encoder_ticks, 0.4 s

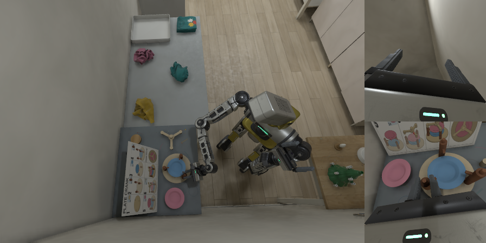R joints 68 16 -73 81 16 -95 -94, 618 -133 967, 66 -40 -64, -52 -85 1, 22. L joints 36 -14 -23 138 34 26 129, 222 179 1440, -19 31 93, 19 94 -28, 110. Torso joints 429. Base. Camera 691 -27 2233, -23 -30 -93, -75 66 -3
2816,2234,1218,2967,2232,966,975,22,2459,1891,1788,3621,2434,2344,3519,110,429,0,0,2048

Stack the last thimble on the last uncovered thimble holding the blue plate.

2806,2222,1213,2909,2226,1016,972,0,2459,1891,1789,3621,2434,2344,3520,110,429,0,0,2048
